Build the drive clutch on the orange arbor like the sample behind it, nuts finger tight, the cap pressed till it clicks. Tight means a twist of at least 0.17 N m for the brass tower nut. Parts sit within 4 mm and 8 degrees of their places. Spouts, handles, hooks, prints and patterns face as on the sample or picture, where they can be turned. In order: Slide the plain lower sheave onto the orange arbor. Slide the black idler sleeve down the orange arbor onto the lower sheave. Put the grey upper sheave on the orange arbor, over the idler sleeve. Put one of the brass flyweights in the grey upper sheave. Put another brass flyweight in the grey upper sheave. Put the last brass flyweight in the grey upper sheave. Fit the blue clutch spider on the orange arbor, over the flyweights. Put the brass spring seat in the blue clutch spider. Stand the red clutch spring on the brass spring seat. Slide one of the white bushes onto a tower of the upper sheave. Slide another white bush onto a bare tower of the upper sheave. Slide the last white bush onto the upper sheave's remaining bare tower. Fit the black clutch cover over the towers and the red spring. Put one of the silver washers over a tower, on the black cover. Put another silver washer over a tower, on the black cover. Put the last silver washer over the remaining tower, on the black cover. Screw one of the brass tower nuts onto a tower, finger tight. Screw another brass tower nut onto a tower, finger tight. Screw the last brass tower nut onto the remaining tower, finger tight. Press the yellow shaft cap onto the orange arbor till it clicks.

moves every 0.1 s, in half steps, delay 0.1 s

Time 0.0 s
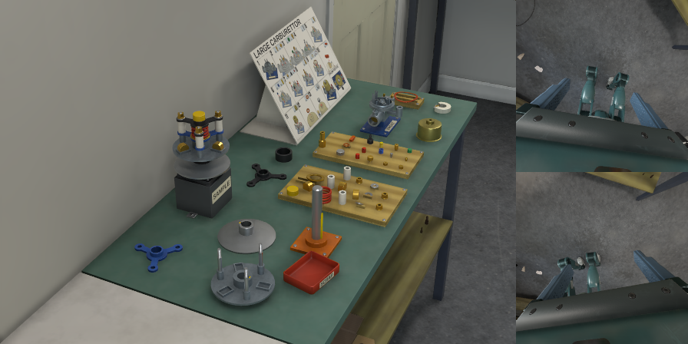C531 R698745737499600500501500600110e768698763 L721749634500600500501500600110e743705563

hold
R500496500 L500496500
R500488500e500488500 L500488500e500488500
R500476500e500476500 L500476500e500476500
R500466500e500464500 L500466500e500464500
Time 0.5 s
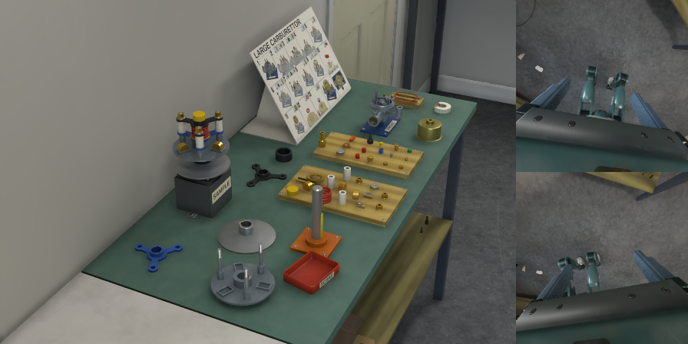C531 R698742737499600500501500600110e768696763 L721746634501600500501500600110e743703563

R500458500e500458500 L500458500e500458500
R500448500e501454498 L500448500e502454501
R500448500e499456497 L500448500e502456501
R500454500e500458500 L500456500e500458500
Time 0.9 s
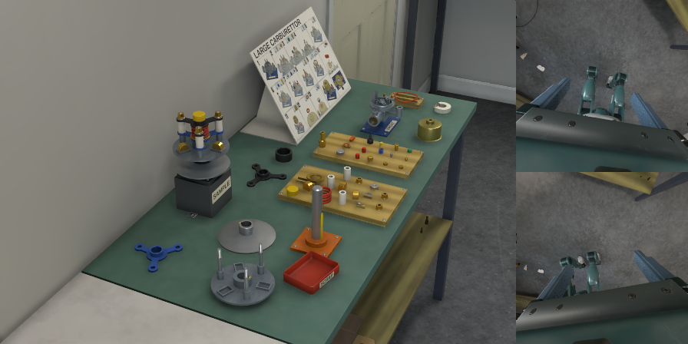C531 R698732737499600500501500600110e768686763 L721735634500600500501500600110e743693563

R500460500e500458500 L500460500e500458500
R500460500e500458500 L500460500e500458500
R500458500e500458500 L500458500e500458500
R500460500e500458500 L500460500e498460499
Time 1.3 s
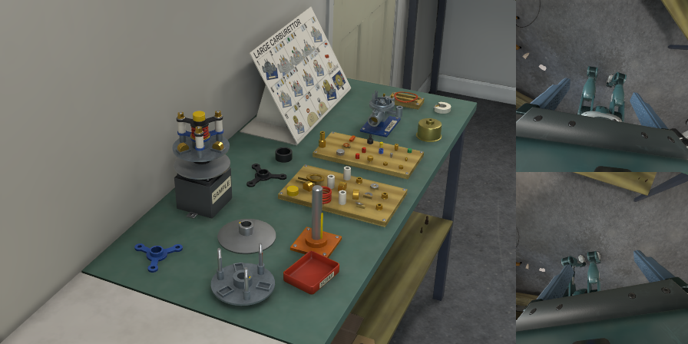C531 R698723737499600500501500600110e768677763 L721726634501600500501500600110e743684563

R500460500e500458500 L500460500e500460500
R500458500e500460500 L500458500e500460500
R500458500e500460500 L500458500e500458500
R500460500e500460500 L500460500e500458500
